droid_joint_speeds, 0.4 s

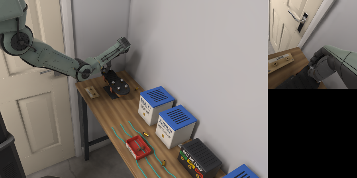R joints 2 41 60 38 -102 -87, 688 102 118, -1 0 -100, -6 100 0, 9, tips 19 42 148, 30 70 150, 8 69 149, -13 48 74. Torso joints 749. Base. Camera -297 -788 1014, 66 43 -62, 60 -79 9

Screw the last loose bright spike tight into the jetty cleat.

[-0.01, -0.50, 0.88, -0.26, 0.50, 1.35, 1.00, 0.002, 0.004, -0.002, 0.002, -0.002, -0.001, 0.000, 0.000, 0.000, 0.000, 0.003, -0.007, 0.000, 0.000, 0.000, 0.000]
